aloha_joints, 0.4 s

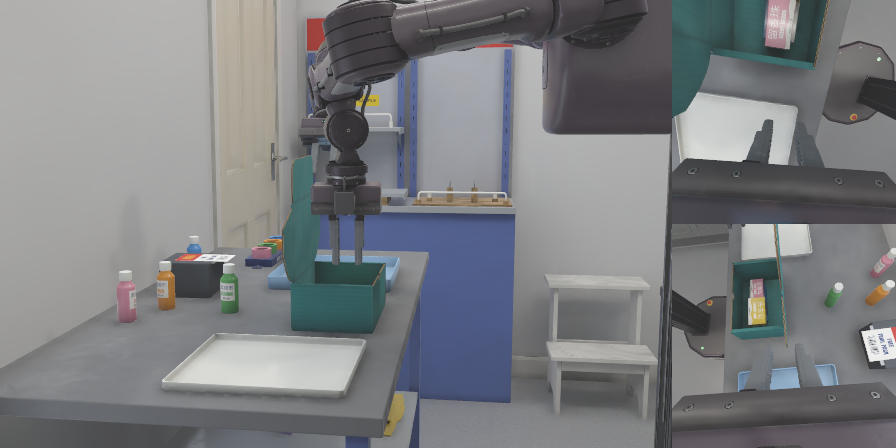R joints 101 42 -123 50 -71 58 7, 585 -328 262, -5 58 -81, 100 9 0, 26. L joints 78 23 -93 94 -81 -11 79, 444 42 150, 0 -4 -100, -99 -14 0, 26. Torso joints 851. Base. Camera 141 1303 388, 24 -96 -14, -97 -25 -1
[1.358, 0.401, -1.620, 1.646, -1.412, -0.198, 1.375, 0.23, 1.760, 0.738, -2.144, 0.877, -1.235, 1.011, 0.115, 0.23, 0.851, 0.000, 0.000, 0.000]

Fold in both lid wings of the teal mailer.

[1.360, 0.694, -1.565, 1.615, -1.094, 0.058, 1.001, 0.23, 1.646, 0.712, -2.123, 0.817, -1.149, 1.002, 0.123, 0.23, 0.851, 0.000, 0.000, 0.000]
